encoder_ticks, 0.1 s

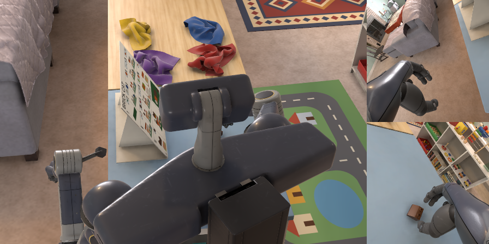R joints 35 72 -106 43 50 -72 106, 607 -429 808, 0 0 -100, 16 -99 0, 43, tips 15 18 124, 24 76 125, 7 76 125, -10 40 66, -22 39 60. L joints 39 30 -46 114 15 -98 17, 483 199 963, 0 0 -100, -100 0 0, 43, tips 15 -18 124, 24 -76 125, 6 -75 125, -10 -41 66, -21 -39 60. Torso joints 602. Base. Camera -592 418 2138, 65 -37 -66, -51 -86 -1
2447,2873,843,2539,2619,1226,3254,43,15,18,124,24,76,125,7,76,125,-10,40,66,-22,39,60,2491,2392,1524,3350,2223,935,2245,43,15,-18,124,24,-76,125,6,-75,125,-10,-41,66,-21,-39,60,602,0,0,2048

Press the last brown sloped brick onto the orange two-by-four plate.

2447,2869,841,2537,2614,1232,3255,44,15,18,124,24,76,125,7,76,125,-10,40,66,-21,39,59,2491,2393,1524,3350,2224,936,2245,44,15,-17,124,24,-76,125,6,-75,125,-10,-41,66,-21,-39,60,602,0,0,2048
